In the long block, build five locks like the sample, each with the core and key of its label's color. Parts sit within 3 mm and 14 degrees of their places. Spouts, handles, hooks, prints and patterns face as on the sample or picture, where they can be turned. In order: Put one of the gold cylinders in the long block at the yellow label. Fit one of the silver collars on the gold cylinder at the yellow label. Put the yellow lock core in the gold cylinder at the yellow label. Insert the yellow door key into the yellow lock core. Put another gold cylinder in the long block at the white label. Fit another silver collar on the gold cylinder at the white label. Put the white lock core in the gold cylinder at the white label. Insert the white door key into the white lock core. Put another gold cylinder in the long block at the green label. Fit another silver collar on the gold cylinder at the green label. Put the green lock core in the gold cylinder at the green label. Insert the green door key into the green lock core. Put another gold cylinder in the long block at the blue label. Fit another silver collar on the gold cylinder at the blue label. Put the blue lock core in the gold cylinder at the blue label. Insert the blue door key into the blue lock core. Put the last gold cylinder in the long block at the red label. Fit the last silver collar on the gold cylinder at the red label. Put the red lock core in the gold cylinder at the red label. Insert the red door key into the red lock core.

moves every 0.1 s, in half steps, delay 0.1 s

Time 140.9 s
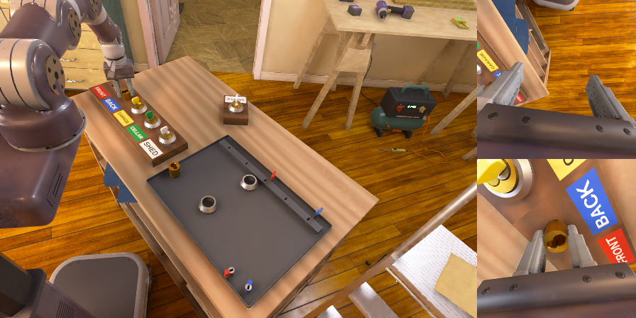C549 R402677473501600500404501473034e406572421 L346618405500600499401500489094e333504366

hold
R500500497500500500511
hold
hold
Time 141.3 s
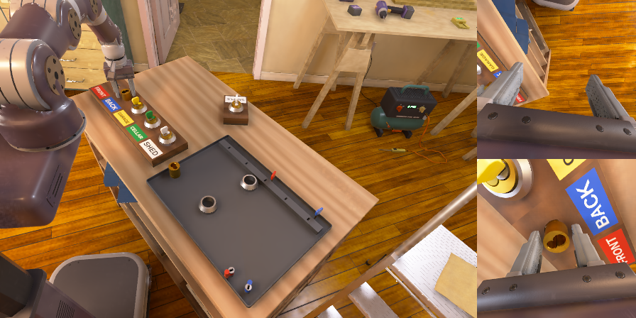C549 R402677473501600500404501473045e406573421 L346618405500600499401500489094e333504367

hold
R499488498
R499474498
R505452491
R514432476
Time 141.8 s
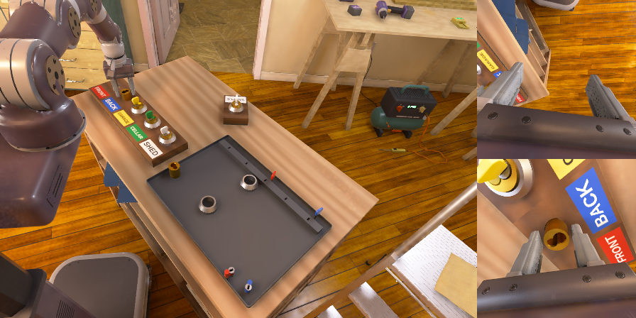C549 R402675473501600500404501473045e406571421 L346618405500600499401500489094e333504367

R531426455500502500503
R549444429500504500500
R563466412500504500500
R570482405497506500500
